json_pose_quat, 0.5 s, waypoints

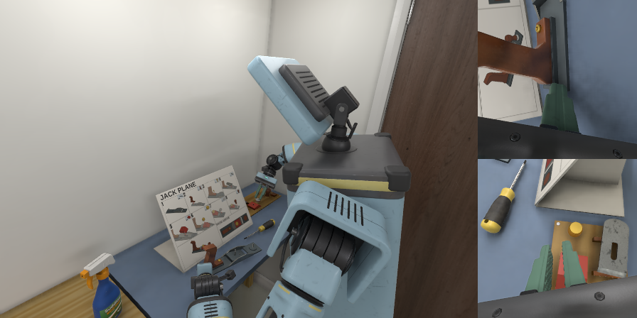R 355 -473 88, 16 64 -75, 98 -2 20, 14. L 381 59 20, 45 -69 -57, -31 48 -82, 0. Base. Camera 20 701 760, 34 -87 -36, -92 -38 6
{"right": {"position": [0.355, -0.473, 0.088], "rotation": [0.172, -0.643, -0.680, -0.308], "gripper": 0.014}, "left": {"position": [0.381, 0.059, 0.020], "rotation": [0.130, -0.252, 0.851, -0.442], "gripper": 0.000}, "base": [0.000, 0.000, 0.000]}

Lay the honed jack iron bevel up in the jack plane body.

{"right": {"position": [0.438, -0.478, 0.082], "rotation": [0.202, -0.750, -0.540, -0.326]}, "left": {"position": [0.380, 0.059, 0.017], "rotation": [0.129, -0.253, 0.852, -0.440]}}
